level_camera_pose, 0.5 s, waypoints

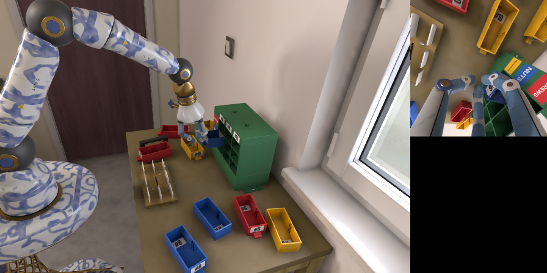R -11 485 755, 21 97 8, 92 -22 31, 12, tips 0 -15 146, 12 7 146, -12 7 147. Base. Camera 619, 2 53 85, 100 -4 0
R497621439521597508592478531012t500500500i500500500m500500500 B500500500

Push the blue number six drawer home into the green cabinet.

R510626443529595511590469530013m499500500
